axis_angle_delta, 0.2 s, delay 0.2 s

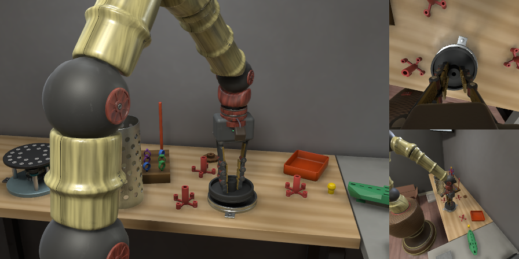R 444 -321 55, 0 0 -100, -1 -100 0, 26. Base. Camera -527 -82 606, 91 -14 -38, -15 -99 0

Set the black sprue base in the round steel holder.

position: -0.1 -0.2 -0.1; rotation: -0.48 -0.87 -0.12 0.1; gripper: 2.1
base: 0.0 0.0 0.0
